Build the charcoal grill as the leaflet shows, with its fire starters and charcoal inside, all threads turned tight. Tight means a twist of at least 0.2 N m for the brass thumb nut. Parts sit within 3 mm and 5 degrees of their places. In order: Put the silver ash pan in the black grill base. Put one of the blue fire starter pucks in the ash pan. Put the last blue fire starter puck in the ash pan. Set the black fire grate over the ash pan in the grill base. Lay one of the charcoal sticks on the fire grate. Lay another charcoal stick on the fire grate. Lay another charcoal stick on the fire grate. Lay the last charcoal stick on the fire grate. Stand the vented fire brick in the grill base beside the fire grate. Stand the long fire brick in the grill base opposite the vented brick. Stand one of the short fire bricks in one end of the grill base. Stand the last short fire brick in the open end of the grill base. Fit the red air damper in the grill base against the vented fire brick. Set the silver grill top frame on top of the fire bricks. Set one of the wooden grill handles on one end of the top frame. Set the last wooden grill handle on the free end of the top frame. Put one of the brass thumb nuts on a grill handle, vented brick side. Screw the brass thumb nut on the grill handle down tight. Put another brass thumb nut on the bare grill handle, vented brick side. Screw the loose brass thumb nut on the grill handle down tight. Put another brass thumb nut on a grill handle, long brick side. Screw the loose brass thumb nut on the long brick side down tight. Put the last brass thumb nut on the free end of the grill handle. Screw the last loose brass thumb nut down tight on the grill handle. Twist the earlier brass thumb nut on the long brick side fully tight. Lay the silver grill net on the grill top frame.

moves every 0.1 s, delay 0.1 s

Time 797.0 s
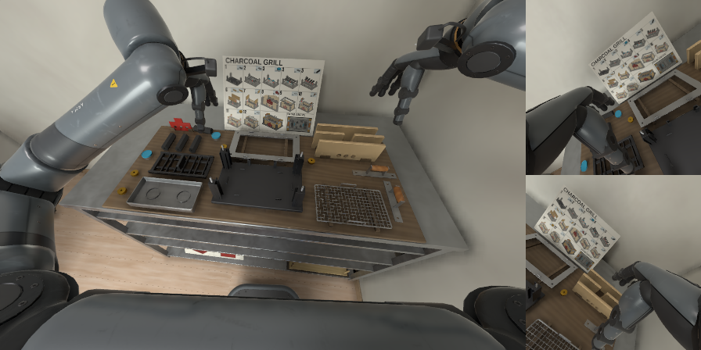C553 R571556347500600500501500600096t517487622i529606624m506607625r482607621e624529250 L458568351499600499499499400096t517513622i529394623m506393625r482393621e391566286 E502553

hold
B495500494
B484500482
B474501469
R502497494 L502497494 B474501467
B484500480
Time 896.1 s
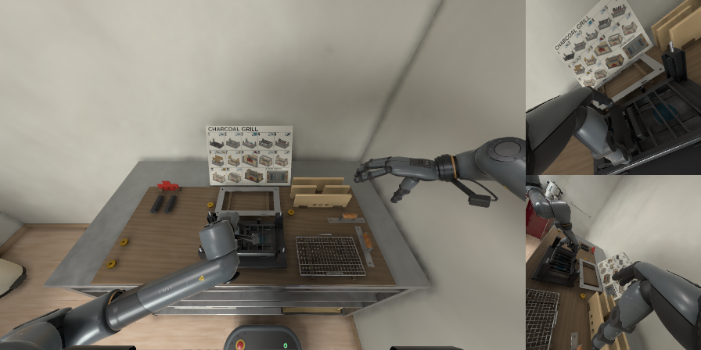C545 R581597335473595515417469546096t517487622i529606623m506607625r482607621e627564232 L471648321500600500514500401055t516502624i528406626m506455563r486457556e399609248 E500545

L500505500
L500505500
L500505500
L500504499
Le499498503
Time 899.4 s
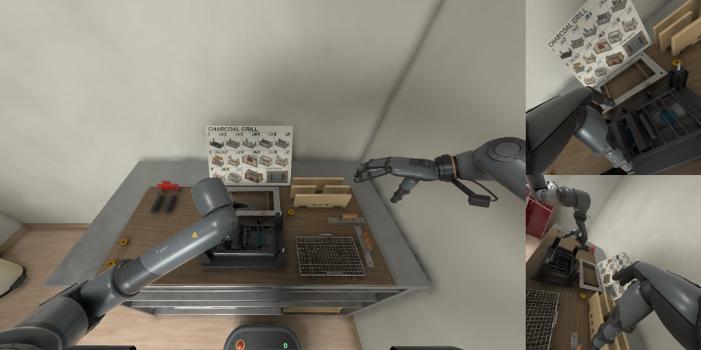C545 R581597335473595515417469546096t517487622i529606623m506607625r482607621e627564232 L465629328500596472513472405067t517510623i529397625m506456575r487460566e404608262 E500545

L455509530501500500500e480487494
L452511526504500500500
L452512523506500500500
L452512522506500500500
L452512522506500501500
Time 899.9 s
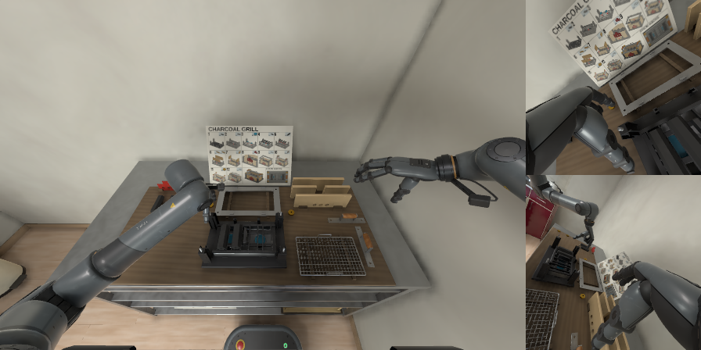C545 R581597335473595515417469546096t517487622i529606623m506607625r482607621e627564232 L443634341500597476513476404067t517510623i529397625m506456575r487460566e394602256 E500545

L452513522506500501500
L452513522506500500500
L452512521506500500500
L452512521506500500500
L452512522506500501500
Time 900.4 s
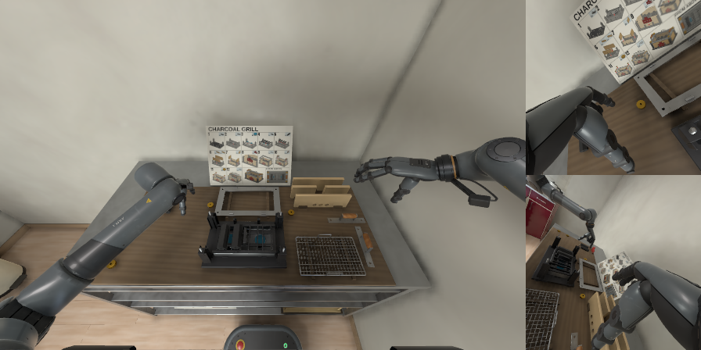C545 R581597335473595515417469546096t517487622i529606623m506607625r482607621e627564232 L417641352500599486513486402067t517510623i529397625m506456575r487460566e389598250 E500545

L452512522506500501500
L453513522506500500500
L454515521506500500500
L464519516505500500500
L480523509504500500500
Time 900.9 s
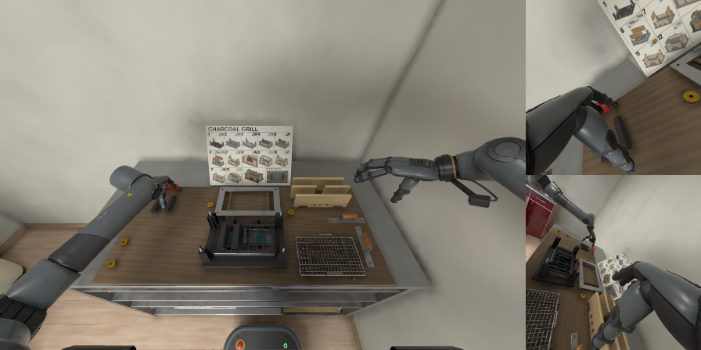C545 R581597335473595515417469546096t517487622i529606623m506607625r482607621e627564232 L391648363499600496513496401067t517510623i529397625m506456575r487460566e389597252 E500545

L493519504503500501500
L499509501
L501502500
hold
hold
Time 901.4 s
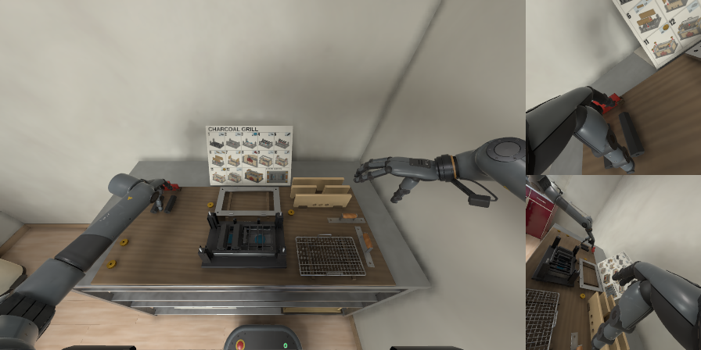C545 R581597335473595515417469546096t517487622i529606623m506607625r482607621e627564232 L388655365498600499512499401067t517510623i529397625m506456575r487460566e390598253 E500545

hold
hold
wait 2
L504485498499500500500
L511471495497500500500e491489499
L526470489495500500500e492491498
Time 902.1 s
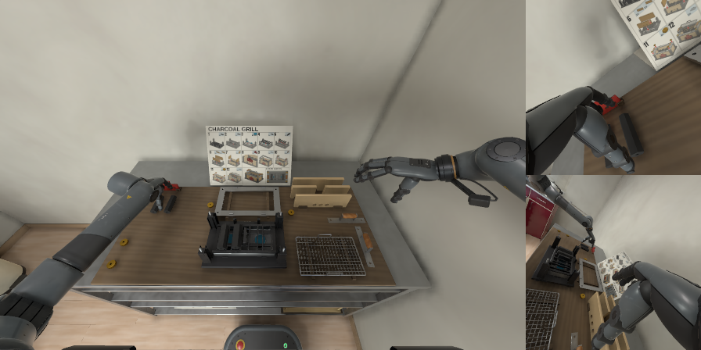C545 R581597335473595515417469546096t517487622i529606623m506607625r482607621e627564232 L390649364498600497513497401067t517510623i529397625m506456575r487460566e388596252 E500545

L540478482494499500500e497498496
L547484478495499500500
L550487477495500500500
L550489477494500500500
L550490477494500500500
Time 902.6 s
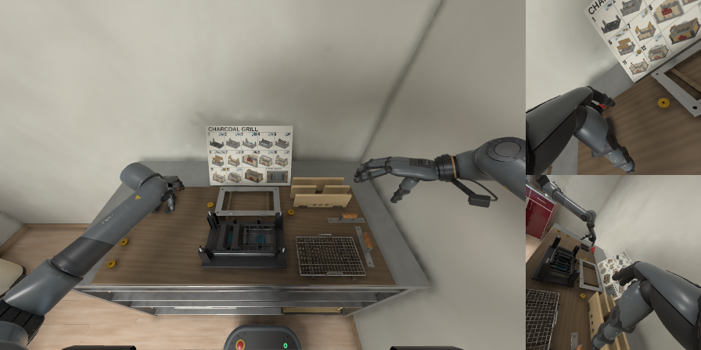C545 R581597335473595515417469546096t517487622i529606623m506607625r482607621e627564232 L414640353498599488514488402067t517510623i529397625m506456575r487460566e389598251 E500545

L551490477495500500500
L551489478495500500500
L550489478495500500500
L550489477494500500500
L550489477494500500500e515507518
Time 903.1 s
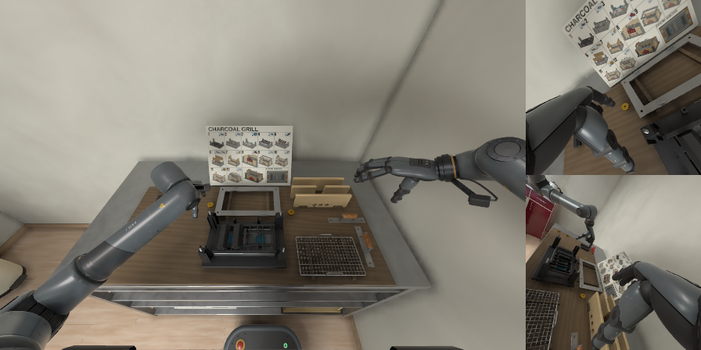C545 R581597335473595515417469546096t517487622i529606623m506607625r482607621e627563232 L441634341498598479514479403067t517510623i529397625m506456575r487460566e395603256 E500545

L550489477495500500500
L548490475
L545491471
L539497468503501500500
L531504469509501500500
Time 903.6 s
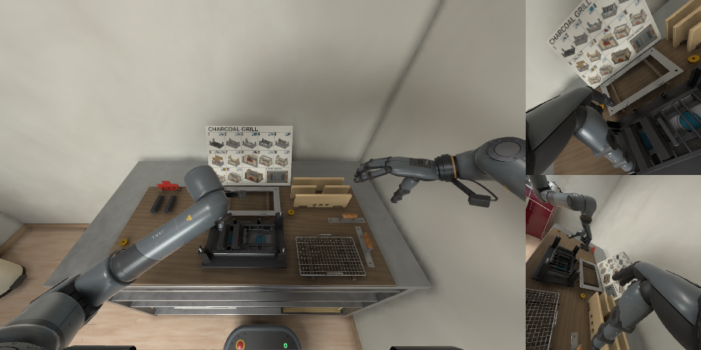C545 R581597335473595515417469546096t517487622i529606623m506607625r482607621e627563232 L466630327498597477514477404067t517510623i529397625m506456575r487460566e404607262 E500545

L518515478514500500500
L508524488515500499500
L502524495512500499500e488499480
L500519498507500500500
L500511500
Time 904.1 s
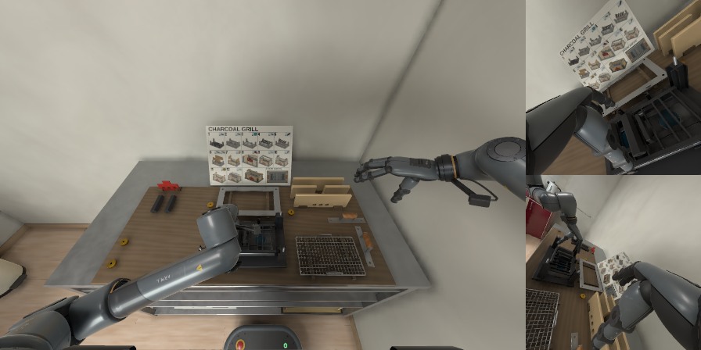C545 R581597335473595515417469546096t517487622i529606623m506607625r482607621e627564232 L472639322497600499514499401067t517511623i529397625m506456575r487460566e401609252 E500545

hold
hold
hold
hold
hold
hold
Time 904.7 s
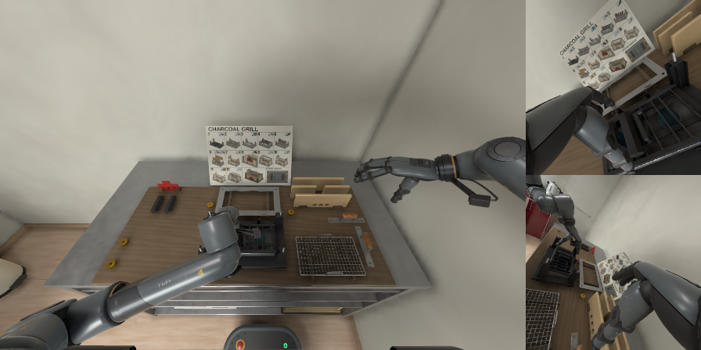C545 R581597335473595515417469546096t517487622i529606623m506607625r482607621e627564232 L471640322497600499514499401067t517511623i529397625m506456575r487460566e400609252 E500545

L499508500500501499500
L499516500500501498500
L499521500
L499520500
L500514500
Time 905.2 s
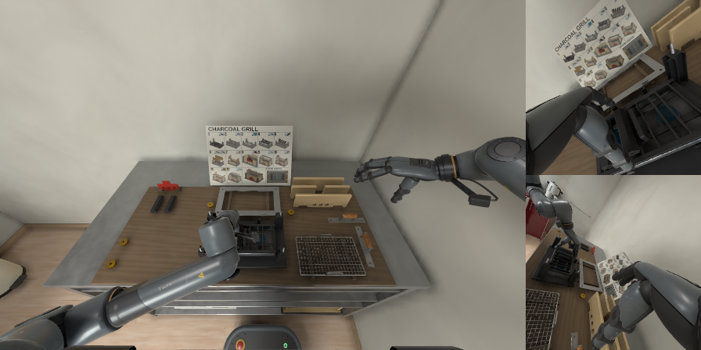C545 R581597335473595515417469546096t517487622i529606623m506607625r482607621e627564232 L471648322499600499513499401067t517511623i529397625m506456575r487460566e400609249 E500545

L500509500
hold
hold
hold
Lt500495501i500506500
hold
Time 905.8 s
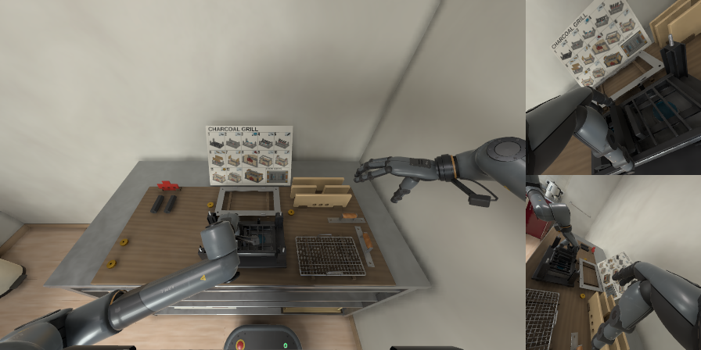C545 R581597335473595515417469546096t517487622i529606623m506607625r482607621e627564232 L471650322499600499513499401065t517509623i529399625m506456575r487460566e400610248 E500545

Lt500495501i500505500
Lt500495500i500505500
Lt500495500i500506500
Lt499500500i500501500
Lt500497501i500504501m500500499
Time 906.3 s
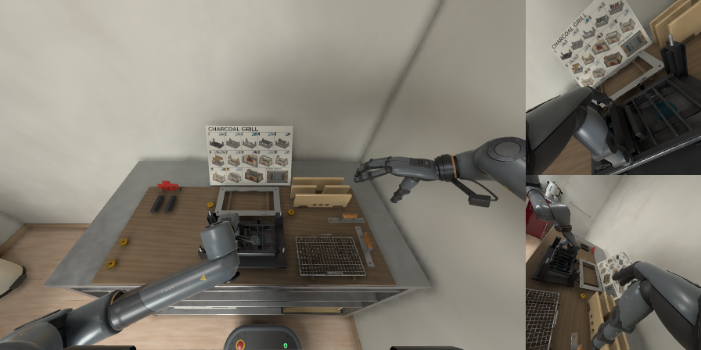C545 R581597335473595515417469546096t517487622i529606623m506607625r482607621e627564232 L471650322499600499513499401057t517504623i528406625m506456575r487460566e400610248 E500545

Lt500491502i499509502m500500497r500500497
Lt501487502i499512501
Lm500500497r500500497
Lm500500497r500500497
Lm500500497r500500497
Lm500500497r500500497
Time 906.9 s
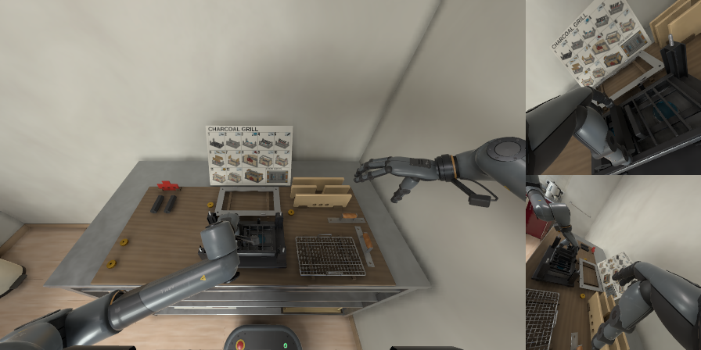C545 R581597335473595515417469546096t517487622i529606623m506607625r482607621e627564232 L471650322499600499513499401055t516503624i528407625m506456571r487460562e400610248 E500545

Lm500500497r500500497
hold
L500496499m500500497r500499498
L500490498
L500489498
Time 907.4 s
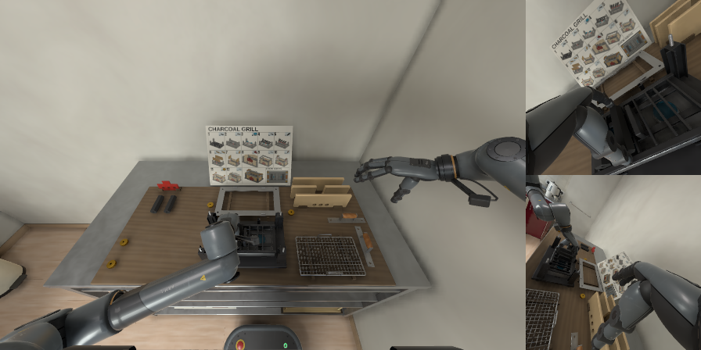C545 R581597335473595515417469546096t517487622i529606623m506607625r482607621e627563232 L471649322499600499513499401055t516503624i528407625m506456566r487459558e400609248 E500545

L500493499i499511501m500499498r500499499
hold
L500499500500500499500
L500500500
hold
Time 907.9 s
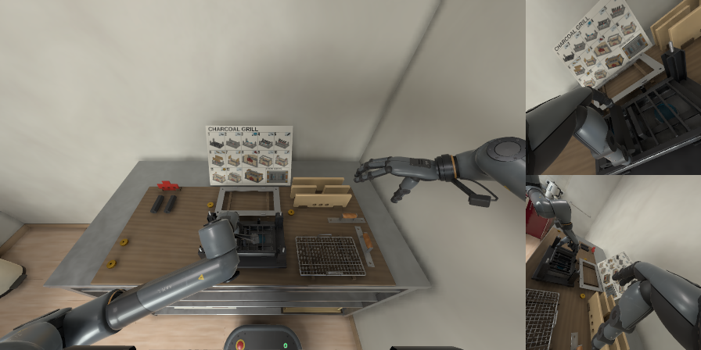C545 R581597335473595515417469546096t517487622i529606623m506607625r482607621e627563232 L471647321499600499513499401055t516503624i528407625m506455564r487458557e400609248 E500545

hold
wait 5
L500501500
L500502501501499500500
L500504501
L500505500t503489502r500499499e499498502
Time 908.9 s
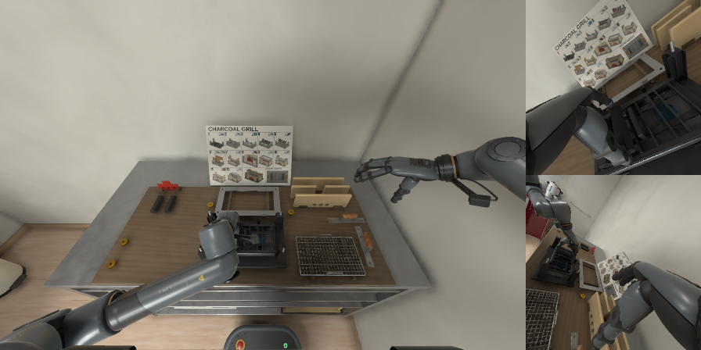C545 R581597335473595515417469546096t517487622i529606623m506607625r482607621e627564232 L471648322499600500514500401055t516503624i528407625m506455564r487458557e400610248 E500545

L500505500
L500504500
L500504500
L500504500
L500504500t500489501
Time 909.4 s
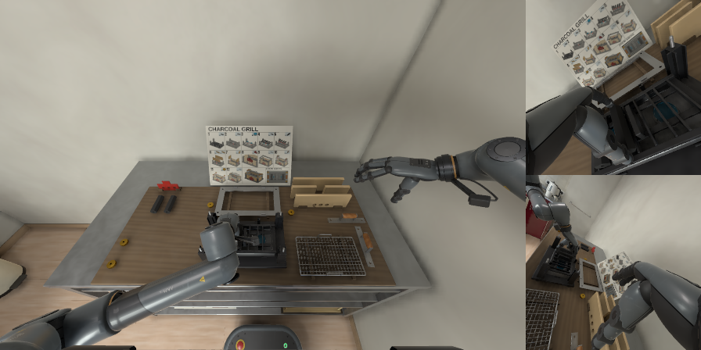C545 R581597335473595515417469546096t517487622i529606623m506607625r482607621e627564232 L471650322499600500514500401056t518503624i528406625m506455564r486457556e399609248 E500545

hold
L500500500
hold
hold
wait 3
Lt501492501i499509501
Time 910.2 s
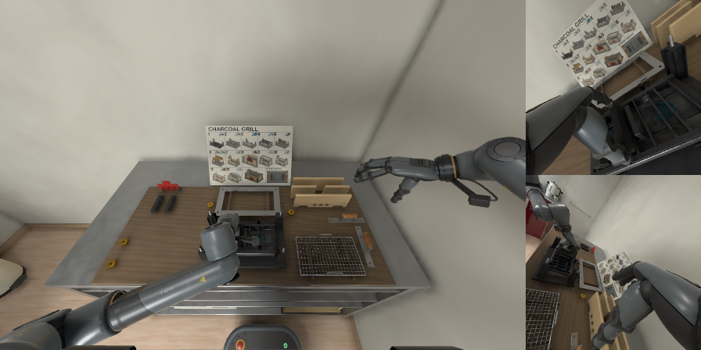C545 R581597335473595515417469546096t517487622i529606623m506607625r482607621e627564232 L471650322499600500514500401058t517504624i528405625m506455564r486457556e400609248 E500545

Lt501497501i500504501
Lt500501500i500499500
Lt500501500i500499500
Lt500501500i500498500
Lt500501500i500498500
Lt500504499i500495500m500500501r500500501
Lt500507498i501493499m500501505r500501505
Li501493498m500502507r500503506
Lm500501507r500502507
Lm500500506r500501505
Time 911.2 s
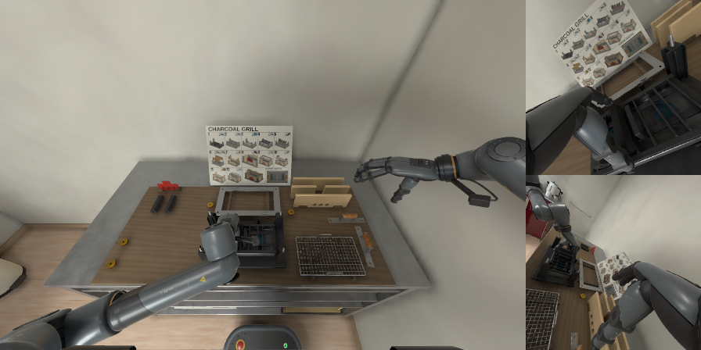C545 R581597335473595515417469546096t517487622i529606623m506607625r482607621e627564232 L471650322499600500514500401067t517511622i529398625m506457571r487460562e400609248 E500545

Lt500501500r500500504
Lt500501500
hold
L500498499m500500501r500500501
L500489499
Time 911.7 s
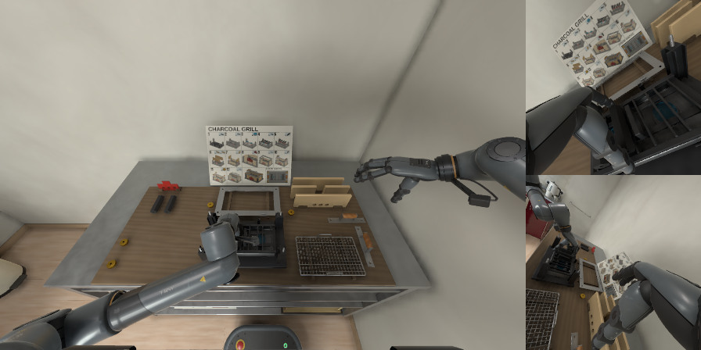C545 R581597335473595515417469546096t517487622i529606623m506607625r482607621e627564232 L471650322499600500514500401069t517513622i529399625m506457574r487460566e400609248 E500545

L499477500
L499466502495499501500
L499462503489499501500t500498501i500498500
L496465505484500500500t500497501i500501500
L490472508483501500500t500498501i500499500
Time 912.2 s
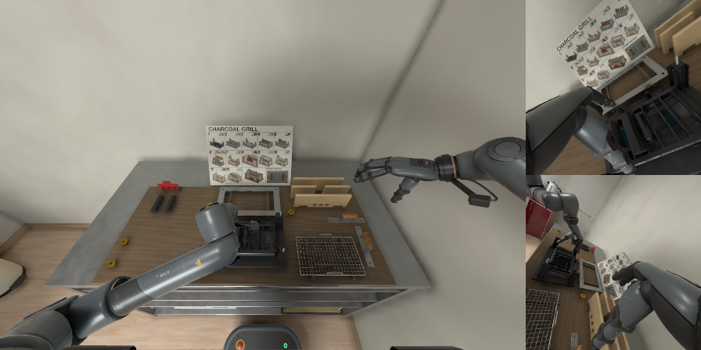C545 R581597335473595515417469546096t517487622i529606623m506607625r482607621e627564232 L470634322499599486515486402068t517511622i529398625m506457575r487460567e403609256 E500545

L477483514e495491513
L462493521499500500500
L454503524503500500500
L453509524504500500500
L453512524504500500500
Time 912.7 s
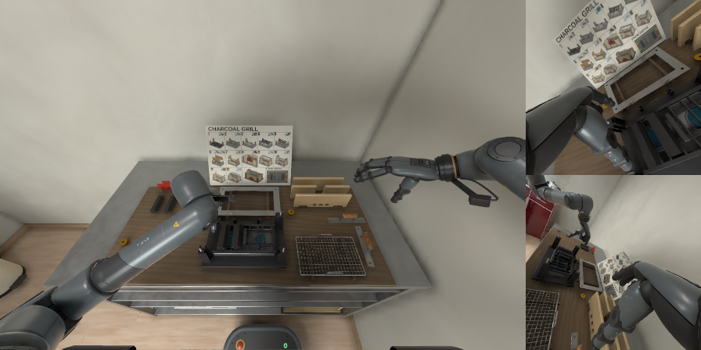C545 R581596335473595515417469546096t517487622i529606623m506607625r482607621e627564232 L451631332500598480514481403067t517511623i529397625m506457575r487460567e395604254 E500545

L454512525504500500500
L454512525504500501500
L454512524504500501500
L454512524505500500500
L454512524505500500500
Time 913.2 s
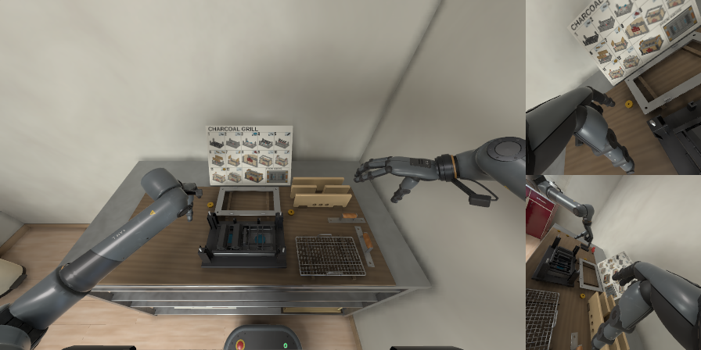C545 R581597335473595515417469546096t517487622i529606623m506607625r482607621e627564232 L426638345499599487513487402067t517511623i529397625m506457575r487460567e389599247 E500545

L454512524504500500500e493491498
L454512525504500500500e494491501
L454512525504500501500
L454513524504500501500
L455513524505500500500
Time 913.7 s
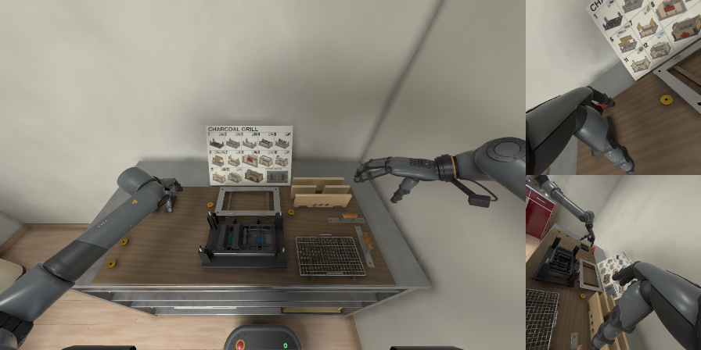C545 R581597335473595515417469546096t517487622i529606623m506607625r482607621e627564232 L401645358499600494513494401067t517511623i529397625m506457575r487460567e386595249 E500545

L458515523505500500500
L470521516
L485524508503500501500
L496517502
L500506500
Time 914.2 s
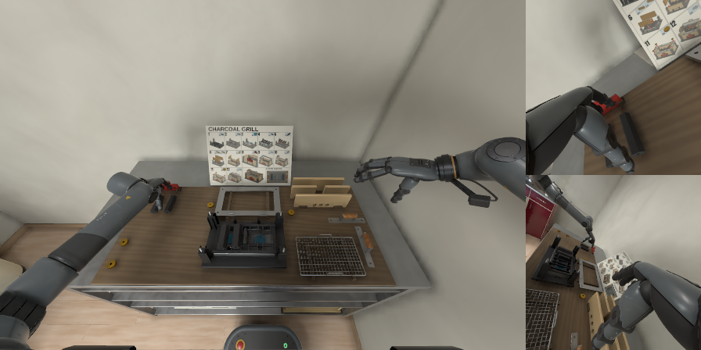C545 R581597335473595515417469546096t517487622i529606623m506607625r482607621e627564232 L387655365498600499513499401067t517511623i529397625m506457575r487460567e388596252 E500545

hold
hold
hold
hold
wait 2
L504485498498500500500
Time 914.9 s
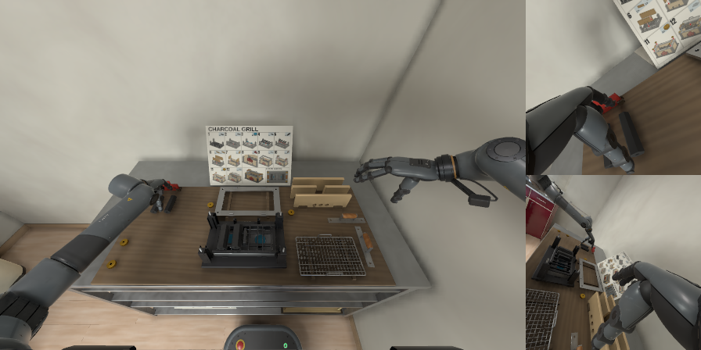C545 R581597335473595515417469546096t517487622i529606623m506607625r482607621e627564232 L388655365498600499513500401067t517511623i529397625m506457575r487460567e388597252 E500545

L511471495497500500500
L526469489496499500500
L540478481494499500500
L547484478494500500500
L550488477494500500500e501502499
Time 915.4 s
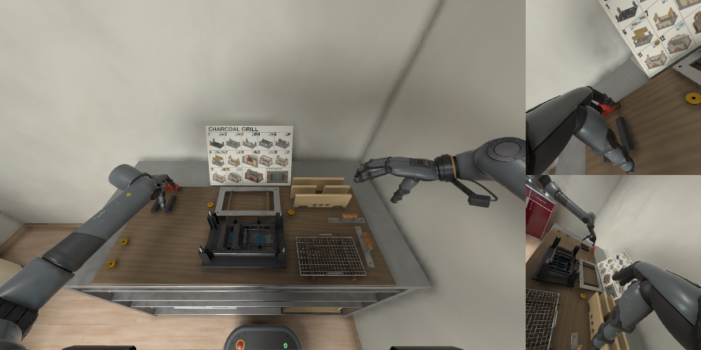C545 R581597335473595515417469546096t517487622i529606623m506607625r482607621e627564232 L400643359498600493514493401067t517511623i529397625m506457575r487460567e387595250 E500545

L551490477495500500500
L550490478495500500500
L550490478494500500500
L550489478494500500500
L551489477494500500500
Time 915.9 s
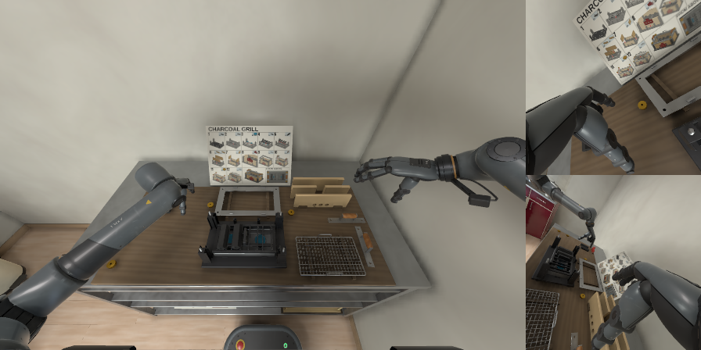C545 R581597335473595515417469546096t517487622i529606623m506607625r482607621e627563232 L430636346498598482514483403067t517511623i529397625m506457575r487460567e390598253 E500545

L550490477495500500500
L550490477495500500500
L549490477495500500500e518508520
L549489475496500500500
L546491472
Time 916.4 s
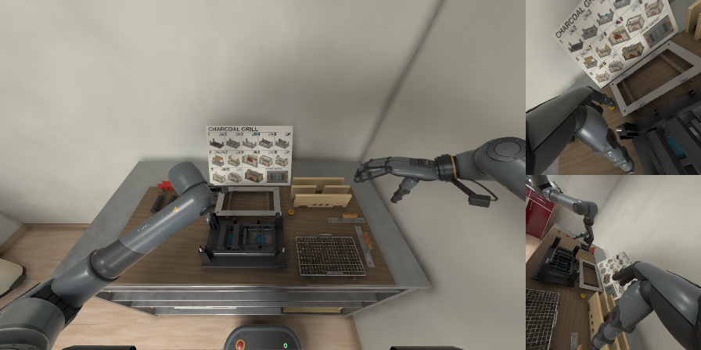C545 R581597335473595515417469546096t517487622i529606623m506607625r482607621e627563232 L454631335498597475515476404067t517511623i529397625m506457575r487460567e399603262 E500545

L539496469504500500500
L531504468509500500500
L518515477513500499500
L508524488516500499500
L502525495512501500500
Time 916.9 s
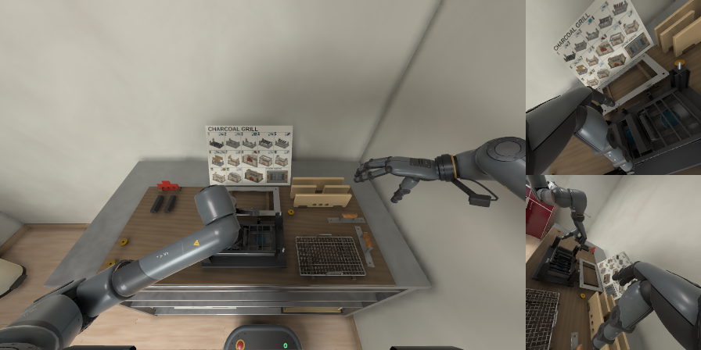C545 R581597335473595515417469546096t517487622i529606623m506607625r482607621e627563232 L471634323497599489515490402067t517511623i529397625m506457575r487460567e401608256 E500545

L500519499507501500500
L500510501
L500504500
hold
hold
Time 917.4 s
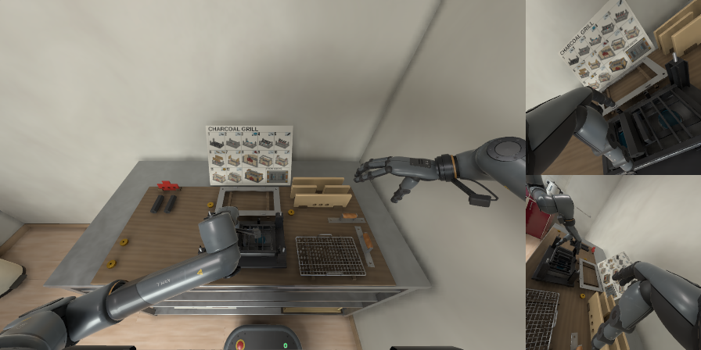C545 R581597335473595515417469546096t517487622i529606623m506607625r482607621e627563232 L471640322497600499514499401067t517511623i529397625m506457575r487460567e399608252 E500545

hold
hold
hold
L500508500500500499500e497497498
L499516500
L499520500500501499500
